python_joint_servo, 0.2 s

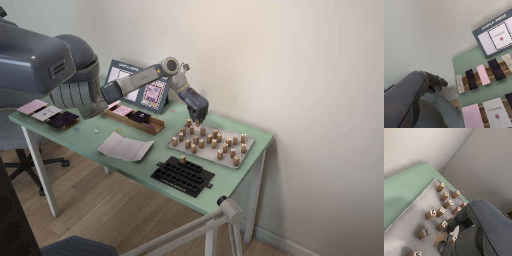R joints -26 54 66 71 -81 -78 63, 530 -385 92, 1 0 -100, -10 -100 0, 4, tips 15 32 124, 16 58 126, 6 44 65, -9 41 57, -21 40 52. L joints 70 72 -52 111 65 -98 24, 455 330 321, 0 0 -100, -100 0 0, 96, tips 15 12 123, 21 -106 124, 4 -106 125, -13 -107 122, -28 -104 102. Torso joints 500. Base. Camera -504 -684 801, 78 25 -57, 30 -95 0
right.servo_j([-0.451, 0.947, 1.159, 1.234, -1.410, -1.361, 1.092])
right.gripper.move(0.004)
right.move_thumb(0.015, 0.032, 0.124)
right.move_index(0.016, 0.058, 0.126)
right.move_middle(0.006, 0.044, 0.065)
right.move_ring(-0.009, 0.041, 0.057)
right.move_little(-0.021, 0.040, 0.052)
left.servo_j([1.229, 1.261, -0.905, 1.938, 1.142, -1.714, 0.419])
left.gripper.move(0.096)
left.move_thumb(0.015, 0.012, 0.123)
left.move_index(0.021, -0.106, 0.124)
left.move_middle(0.004, -0.106, 0.125)
left.move_ring(-0.013, -0.107, 0.122)
left.move_little(-0.028, -0.104, 0.102)
torso.move(0.500)
base.move(0.000, 0.000, 0.000)

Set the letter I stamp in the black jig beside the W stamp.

right.servo_j([-0.419, 0.974, 1.172, 1.195, -1.502, -1.524, 1.346])
right.gripper.move(0.000)
right.move_thumb(0.016, 0.044, 0.120)
right.move_index(0.018, 0.046, 0.122)
right.move_middle(0.006, 0.045, 0.063)
right.move_ring(-0.010, 0.041, 0.057)
right.move_little(-0.021, 0.041, 0.051)
left.servo_j([1.230, 1.259, -0.906, 1.938, 1.141, -1.713, 0.419])
